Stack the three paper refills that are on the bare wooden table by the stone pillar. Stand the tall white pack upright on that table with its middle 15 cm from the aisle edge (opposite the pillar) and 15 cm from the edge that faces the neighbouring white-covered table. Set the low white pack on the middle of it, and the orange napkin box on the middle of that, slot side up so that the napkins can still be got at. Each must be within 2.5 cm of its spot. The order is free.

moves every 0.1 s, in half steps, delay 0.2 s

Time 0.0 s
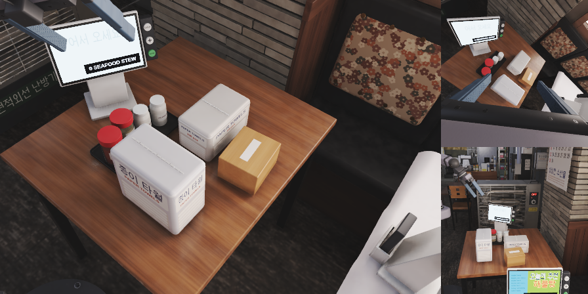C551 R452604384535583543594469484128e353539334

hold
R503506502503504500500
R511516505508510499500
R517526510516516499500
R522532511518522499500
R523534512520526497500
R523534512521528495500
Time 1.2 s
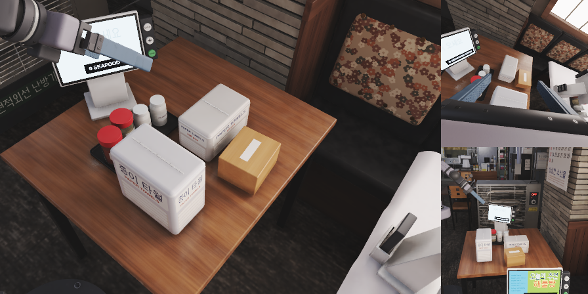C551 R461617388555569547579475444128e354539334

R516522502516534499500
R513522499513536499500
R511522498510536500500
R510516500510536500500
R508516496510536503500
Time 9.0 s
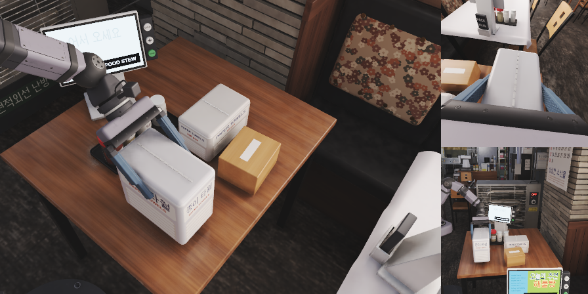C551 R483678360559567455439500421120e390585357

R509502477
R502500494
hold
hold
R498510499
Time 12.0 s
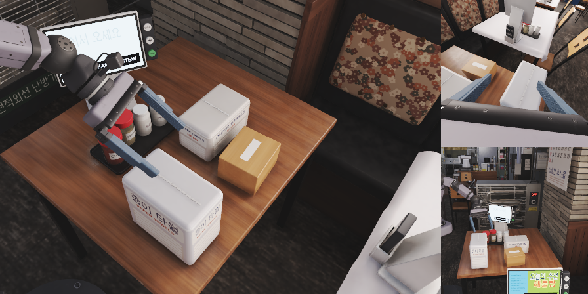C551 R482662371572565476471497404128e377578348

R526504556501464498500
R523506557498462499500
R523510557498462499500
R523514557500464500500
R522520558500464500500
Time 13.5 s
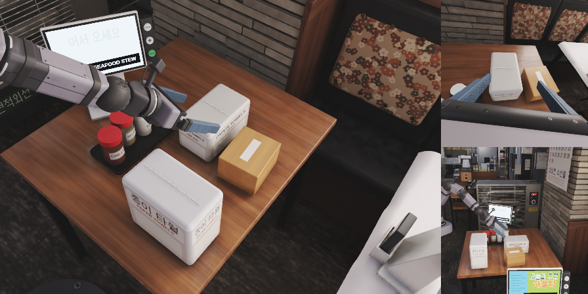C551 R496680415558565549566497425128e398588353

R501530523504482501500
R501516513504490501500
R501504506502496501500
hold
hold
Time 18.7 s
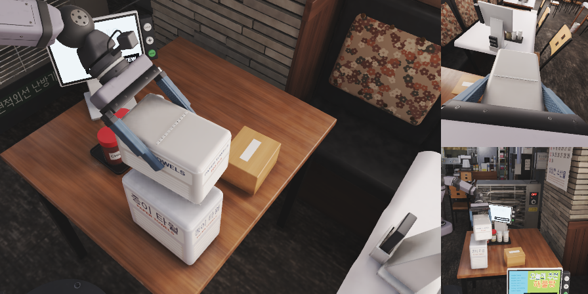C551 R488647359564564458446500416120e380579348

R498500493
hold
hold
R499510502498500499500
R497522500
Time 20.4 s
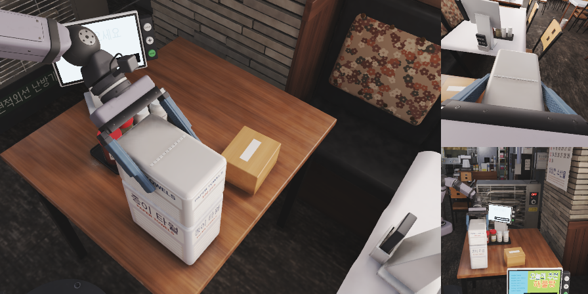C551 R486654352561563453439500421128e382580349

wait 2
R492488504
R485474511
R477458518
R473448523
R469436529
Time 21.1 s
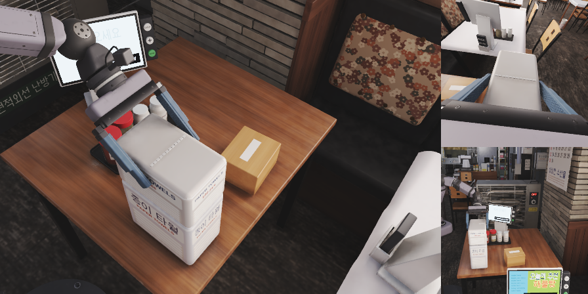C551 R484651354561564453439500421128e381579348

R473428537498496499500
R505434554496488495500
R542450571494482491500
R567470581495480489500
R573482583498480486500
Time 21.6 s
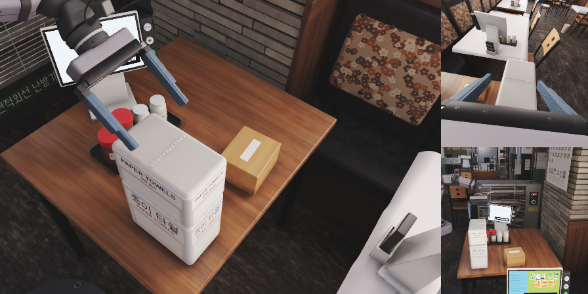C551 R481634365565561455444500417128e376578347

R574496582501480486500
R574512579502482487500
R573534573503486490500
R569552565504488491500
R560568554508492493500
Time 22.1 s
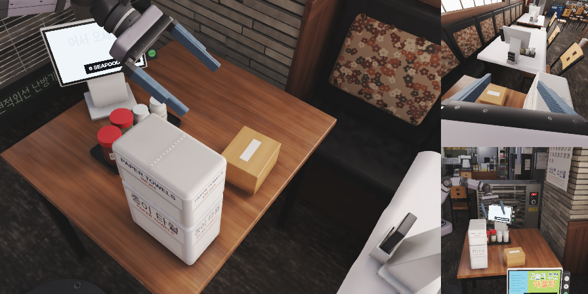C551 R500632387578553467458505409128e387584358

R551580542509494494500
R545590533508496496500
R543594526507496498500
R539596521507496498500
R535598516507494498500
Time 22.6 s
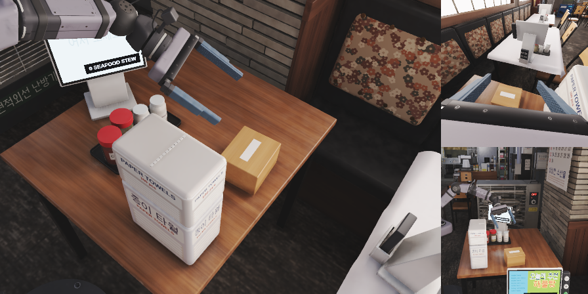C551 R514653399582551474463512408128e399595368

R531592512506494499500
R526584509504494501500
R520570510504494501500
R515556506
R508530503
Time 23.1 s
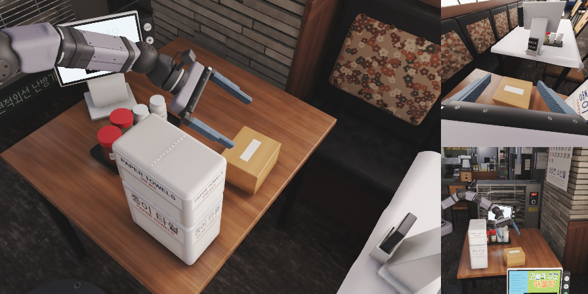C551 R523677403583552480468517407128e409606374

R502510501
hold
hold
R520506497503498500500
R540514492
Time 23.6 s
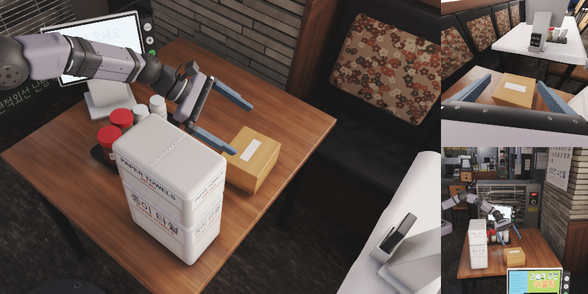C551 R524683403583552482469517407128e411610375

R554528487
R560534489
R561538488
R558534488
R550530489
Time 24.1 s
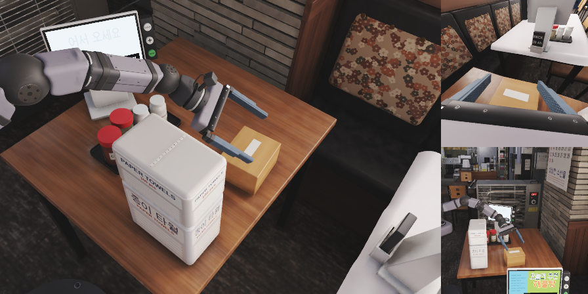C551 R536689401583552483469518407128e418619374

R543524492
R534520495
R522516497
R514510498
R508508499
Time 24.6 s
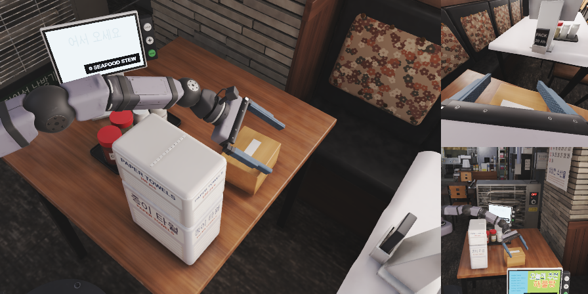C551 R548696399583553483469518407128e425637374

R506508499
R504506501
R496504505
R486500509
R473498520
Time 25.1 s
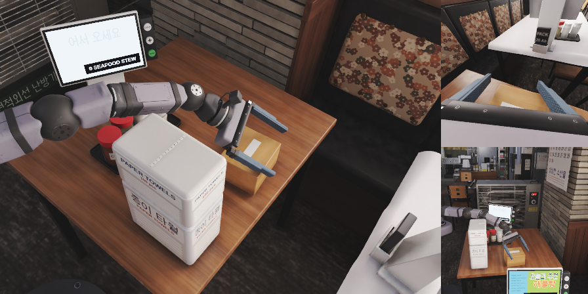C551 R549699398583552483469519407128e426642373

R461500526
R455502534
R452502539
R454502538
R456502540
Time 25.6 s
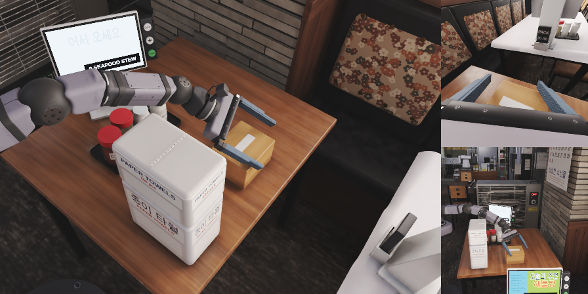C551 R541698405584552483470518406128e422635376

R458502541
R458502544
R460502548
R463500547
R464500548
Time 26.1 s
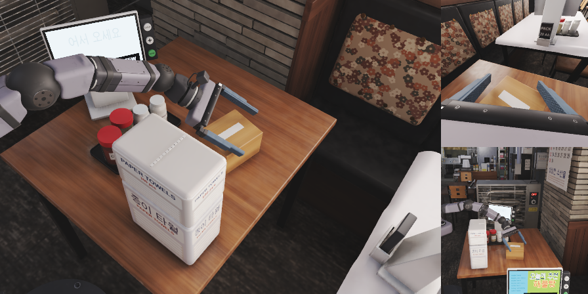C551 R529698416584552483470518406128e417630382

R468500546500500500500
R474498538
R480494527
R484486515
R483474510
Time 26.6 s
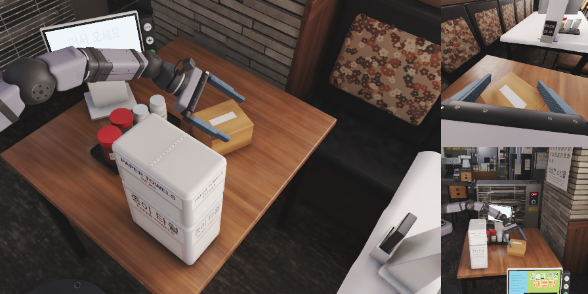C551 R521698427584552483470518406128e412632388

R475460507
R466454505
R462456504500494500500
R466464502497488500500
R478480496496482499500
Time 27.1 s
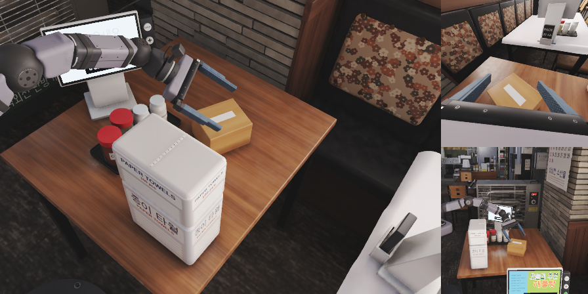C551 R514689430584552484470518406128e408624388

R488498493493476500500
R490506490493470500500
R487504491494470501500
R484504491493470502500
R487504491490470503500
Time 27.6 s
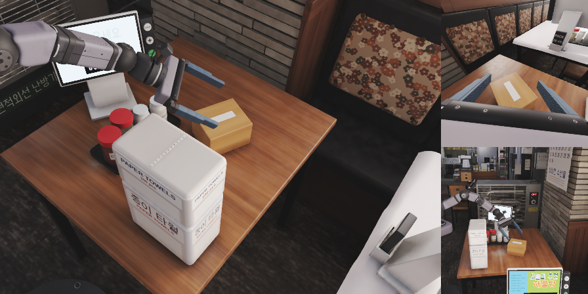C551 R509686428586551500492514401128e404610382

R485506489490472503500
R484506491492472501500
R483508493492472501500
R484512491489472502500
R483520493490476503500
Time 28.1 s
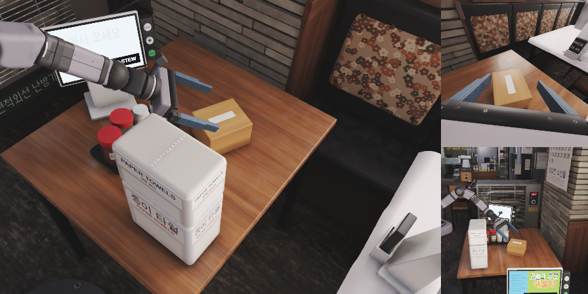C551 R505687426583553519518506402128e402601374

R482526494492478507500
R484530495494482508500
R486528495495488506500
R491518498498494506500
hold
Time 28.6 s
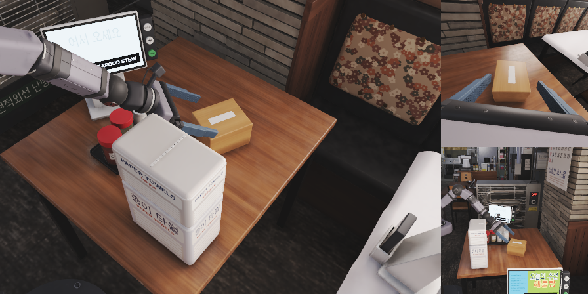C551 R500693424575558531538500407128e403598369

R500500500500500500500
hold
hold
R502504504500494500500
R505510506500488500500
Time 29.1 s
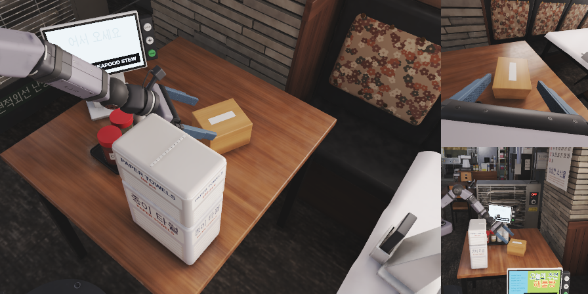C551 R499695424574560532539500408128e404598369

R510514507500486497500
R511514508500488497500
R513514509500494500500
R516514509
R521518513
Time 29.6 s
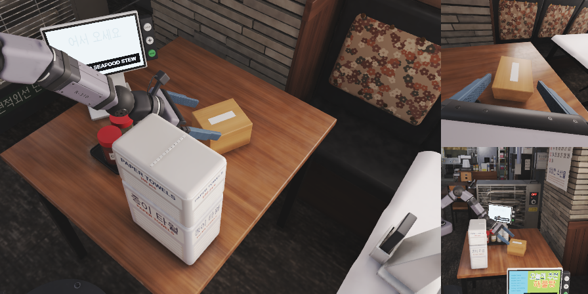C551 R501698426571559538548500412128e407600368

R528524516
R539532521
R545538523
R545538523
R541532522
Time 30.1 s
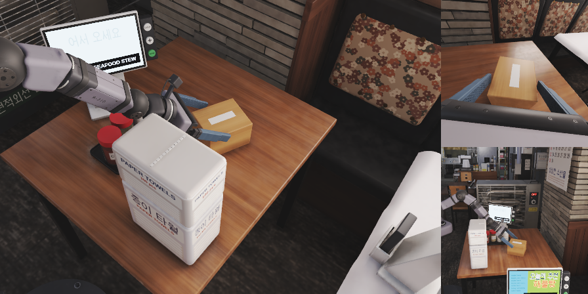C551 R509705430571560538548500412128e412608371

R530524517
R521516513
R511508508
hold
R500500500
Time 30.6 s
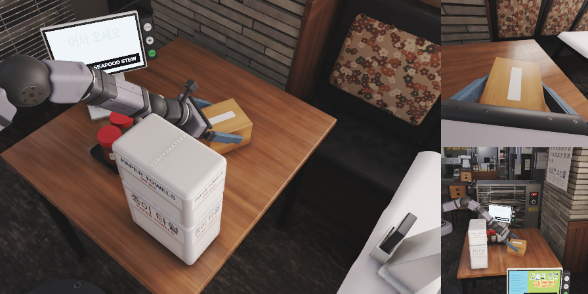C551 R517712435571560538548500412128e418620374

hold
hold
R500500500500500500494
hold
hold
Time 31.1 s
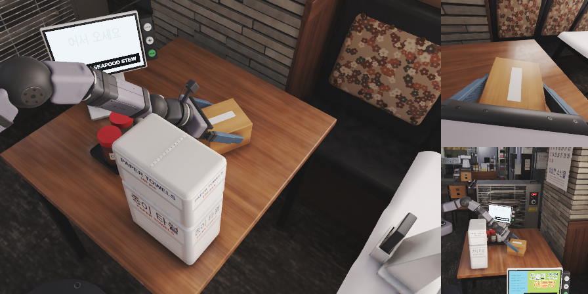C551 R518712435571559538548500412128e418621375

R500500500500500500494
hold
hold
hold
R500500500500500500494
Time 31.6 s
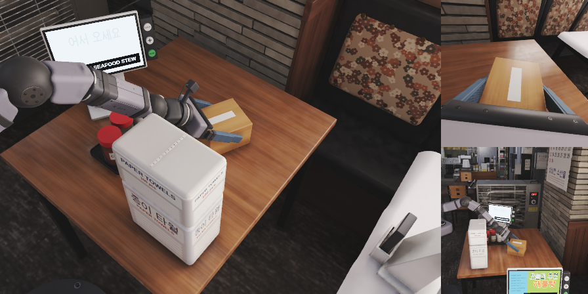C551 R518712435571559538548500412120e418621375

hold
hold
R500482500
R501464498501502498500
R501446496502506497500
R497442490502508497500
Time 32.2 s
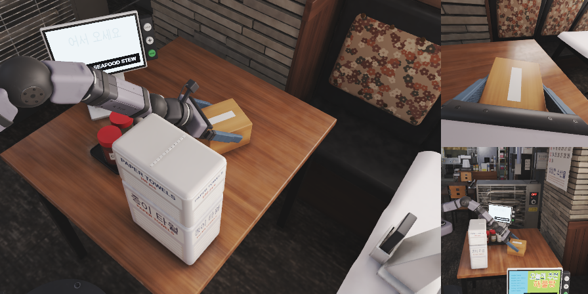C551 R517711435571560538548500412120e418620375

R498434486504512495500
R498428479504516495500
R496426475502516494500
R493424472501518496500
R492422470501520496500
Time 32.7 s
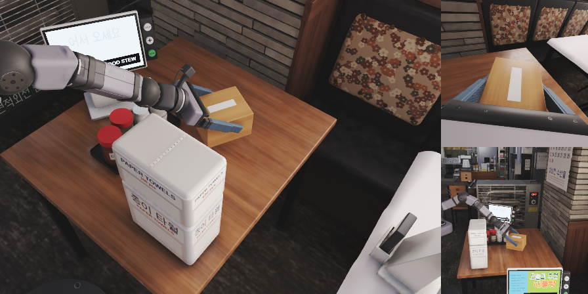C551 R517695432576556533539501408120e413610373

R492418467501520496500
R491412461501522498500
R489408457501524498500
R489404455501526498500
R490402453500526500500
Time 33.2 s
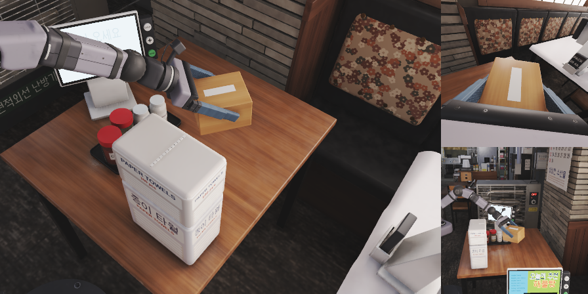C551 R516674423583553519522500402120e404599369

R488400452499524502500
R486400452499524502500
R485400449502522501500
R485404447502522501500
R482408440502522501500
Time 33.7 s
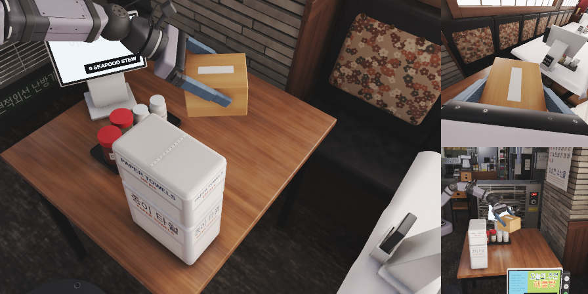C551 R512648410584554499499500400120e395590364

R479414435502522501500
R472428420500524503500
R466446408499526504500
R461468402501530506500
R457486396502532504500
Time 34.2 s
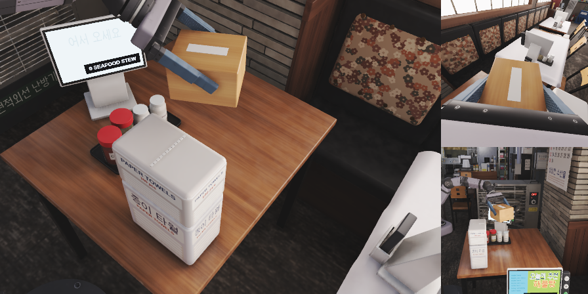C551 R507625393581556482478501402120e389584358

R455502395500532503500
R454512397499530504500
R459516408500528503500
R465516422502526501500
R471516439499520502500
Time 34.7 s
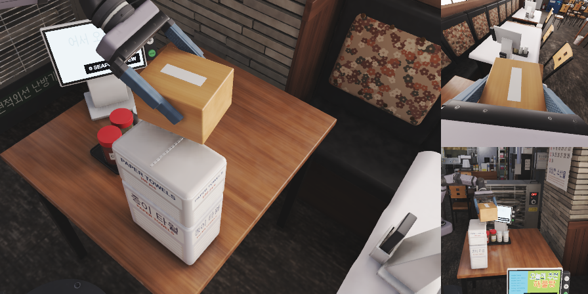C551 R495622366571559462453500412120e381580350

R477514453499514502500
R486506475500508500500
hold
hold
hold
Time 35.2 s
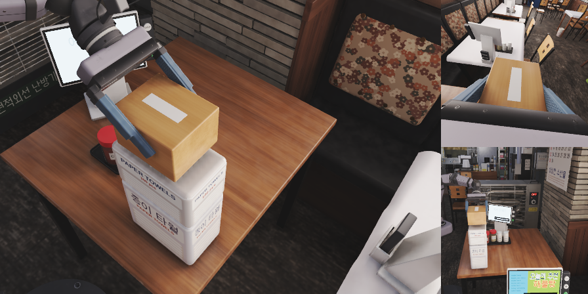C551 R488626351564559451439500421120e378578346

R500510500
R500522500499500502500
R500526500
R499522502
R497512500
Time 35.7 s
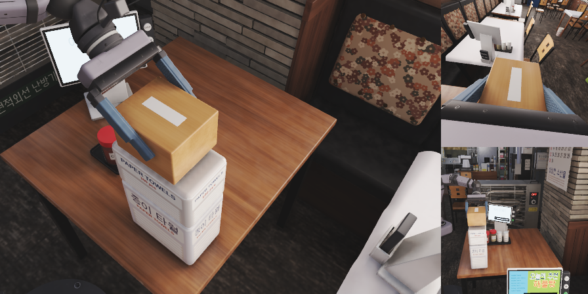C551 R488628351564559451439500421120e378578346

hold
hold
R500500500500500500510
hold
hold
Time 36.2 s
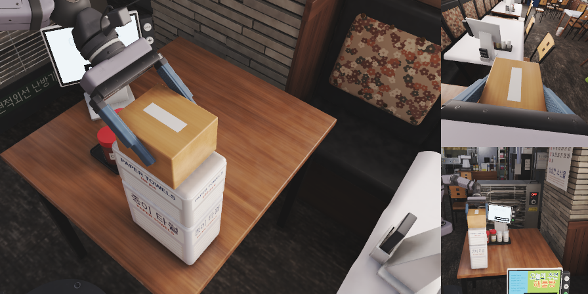C551 R488631351563559451439499421120e378578346

hold
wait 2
R494488505
R485474511
R476460519
R471450523
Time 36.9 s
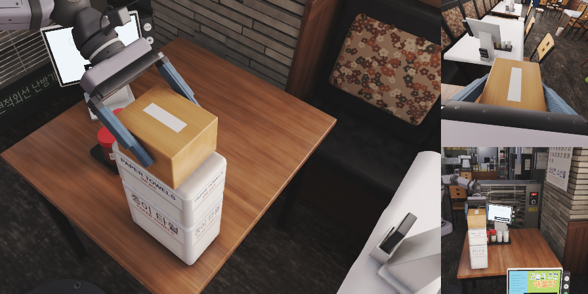C551 R488631351563559451439499421128e378578346

R465438527
R460430530
R460430530
R463436527
R468446524
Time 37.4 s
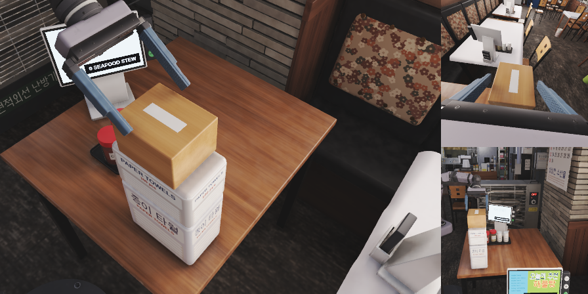C551 R479616358564559451439500421128e374578346

R476460519
R487478511
hold
hold
hold
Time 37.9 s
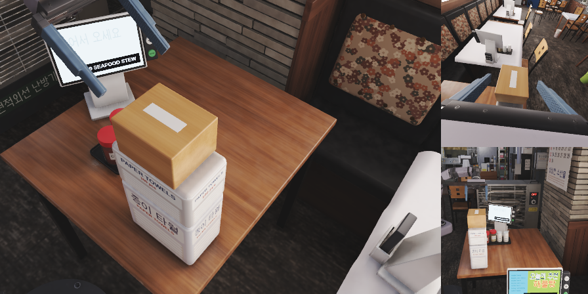C551 R472603364563559451439499421128e373577347

hold
hold
hold
hold
hold
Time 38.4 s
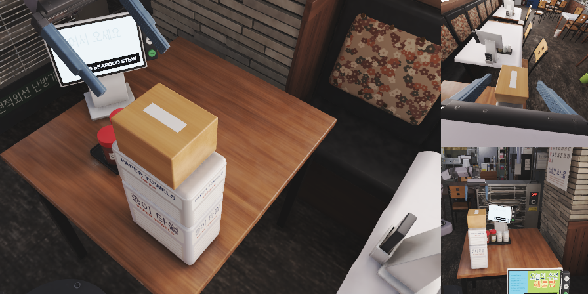C551 R472603364563559450439499421128e373577347

hold
hold
hold
hold
hold
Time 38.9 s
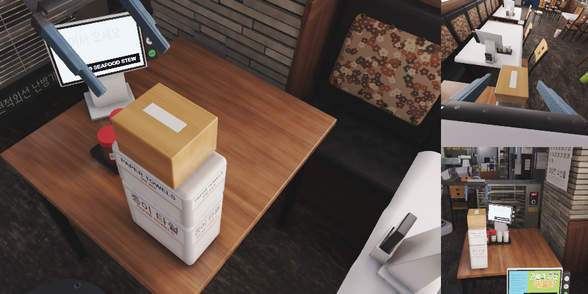C551 R472603364563559450439499421128e373577347

done
